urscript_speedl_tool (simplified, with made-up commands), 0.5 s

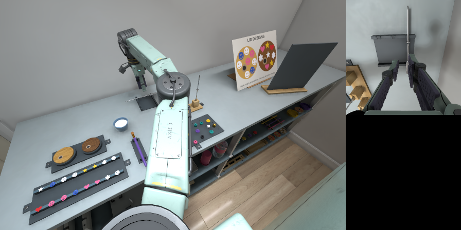R -162 436 654, 9 99 6, -40 -2 92, 20. Base. Head -28 45. Camera 524, 0 71 71, 100 0 0

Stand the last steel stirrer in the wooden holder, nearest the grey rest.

speedl(in_tool([0.014, 0.016, 0.061, 0.03, -0.05, -0.05]), a=5)
rq_move(213)
set_base([0.000, 0.000, 0.000])
set_head([0.00, 0.00])
